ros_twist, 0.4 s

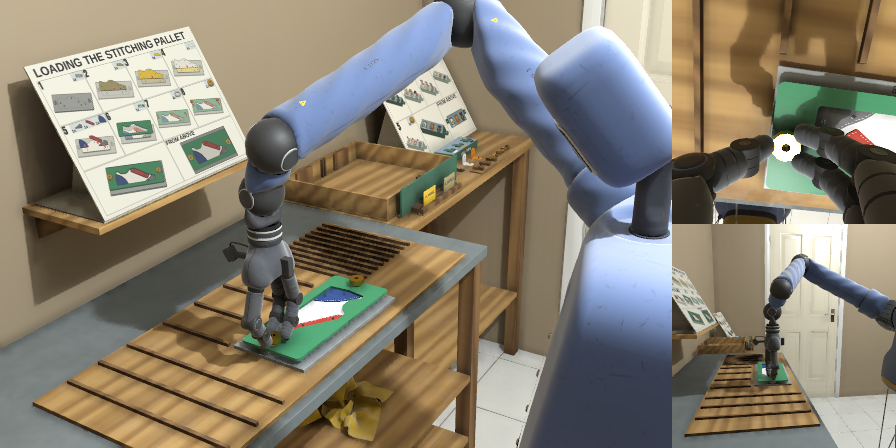R 697 -126 61, -1 0 -100, 4 -100 0, 18, tips 0 -21 176, 15 19 177, -15 19 178. Base. Camera -132 906 826, 51 -77 -39, -84 -54 -3

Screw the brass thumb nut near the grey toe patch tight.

twist: {linear: {x: 0.003, y: -0.001, z: 0.000}, angular: {x: 0.01, y: 0.00, z: -1.87}}
gripper: {position: 0.002}
thumb: {thumb_x: 0.000, thumb_y: 0.003, thumb_z: 0.000}
index: {index_x: 0.000, index_y: -0.003, index_z: 0.000}
middle: {middle_x: 0.000, middle_y: -0.002, middle_z: 0.000}
cmd_vel: {linear: {x: 0.000, y: 0.000}, angular: {z: 0.000}}
